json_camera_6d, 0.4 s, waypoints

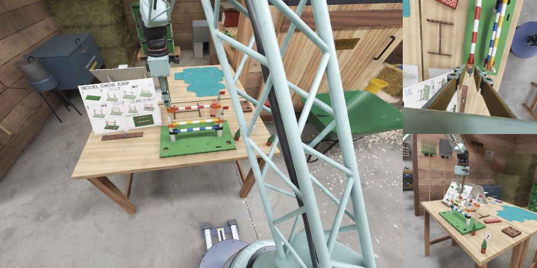R -181 -179 831, 0 67 74, 13 74 -66, 29. Base. Camera 754, 0 -66 -75
{"arm": {"position": [-0.181, -0.179, 0.831], "rotation": [0.991, -0.098, 0.088, 0.132, 0.738, -0.661], "gripper": 0.029}, "base": [0.000, 0.000, 0.000]}

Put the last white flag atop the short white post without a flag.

{"arm": {"position": [-0.181, -0.184, 0.825], "rotation": [0.991, -0.100, 0.087, 0.132, 0.738, -0.661], "gripper": 0.030}, "base": [0.000, 0.000, 0.000]}
